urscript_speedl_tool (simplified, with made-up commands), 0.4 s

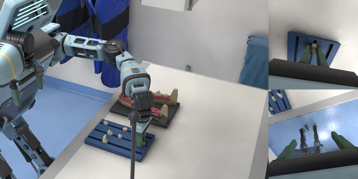R -362 719 1044, 0 100 0, -44 0 -90, 110. L 54 978 1090, 0 100 0, -40 0 -91, 22. Base. Camera 1015, 1 55 83, 100 -3 0

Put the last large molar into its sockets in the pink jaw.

right: speedl(in_tool([0.000, 0.000, 0.000, 0.00, 0.00, 0.00]), a=5)
right: rq_move(0)
left: speedl(in_tool([0.000, 0.000, -0.015, 0.00, 0.00, 0.00]), a=5)
left: rq_move(255)
set_base([0.000, 0.000, 0.000])
